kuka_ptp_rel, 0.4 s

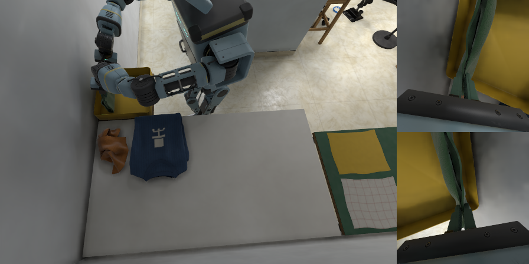R joints 88 36 -93 96 58 -77 -10, 536 -191 166, 35 -9 -93, 90 -24 36, 7. L joints 98 3 -109 65 -101 58 -37, 587 -19 167, 35 -10 -93, -90 25 -36, 7. Torso joints 510. Base. Camera 311 708 1114, -13 -33 -94, -93 36 1

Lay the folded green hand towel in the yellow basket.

R: PTP_REL {A1 -0.54, A2 -0.12, A3 -0.20, A4 -0.57, A5 -0.58, A6 0.67, A7 -0.15}
R: GRIP(6.1)
L: PTP_REL {A1 -0.71, A2 -0.44, A3 -0.25, A4 -0.95, A5 -0.52, A6 -0.70, A7 0.07}
L: GRIP(5.8)
